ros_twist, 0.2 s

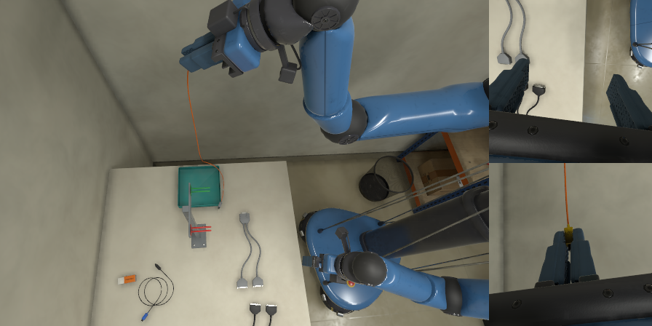R 732 -353 764, 71 -33 -63, 36 93 -8, 9. L 458 1 213, 16 -17 -97, -91 36 -21, 94. Camera 760 -9 1117, -16 -38 -91, -96 26 6

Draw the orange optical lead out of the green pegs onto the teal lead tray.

right_twist: {linear: {x: 0.055, y: -0.052, z: 0.003}, angular: {x: 0.05, y: 0.18, z: 0.00}}
right_gripper: {position: 0.000}
left_twist: {linear: {x: 0.000, y: 0.001, z: 0.006}, angular: {x: -0.02, y: -0.02, z: 0.00}}
left_gripper: {position: 0.094}
